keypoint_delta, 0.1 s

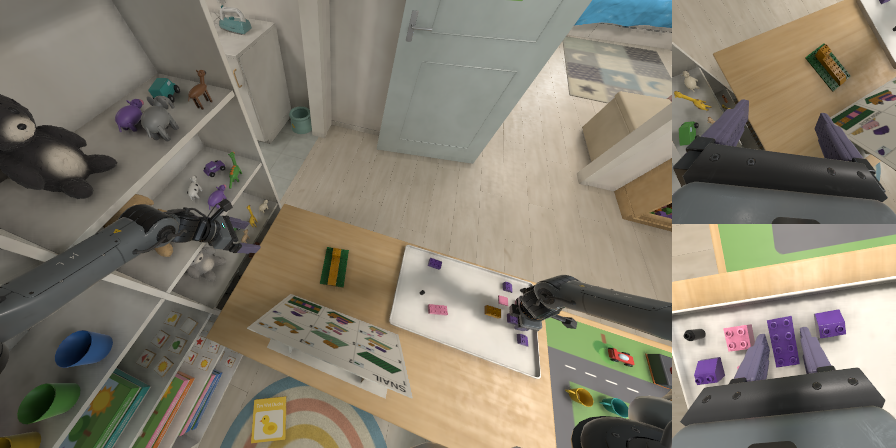R 656 866 99, 33 94 -11, -30 -1 -95, 45. L -283 654 327, 49 83 27, 53 -4 -85, 94. Base. Camera 889, 0 87 50, 100 0 0

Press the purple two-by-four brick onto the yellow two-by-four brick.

R500499500501501501501501501 L500500500 B500500500
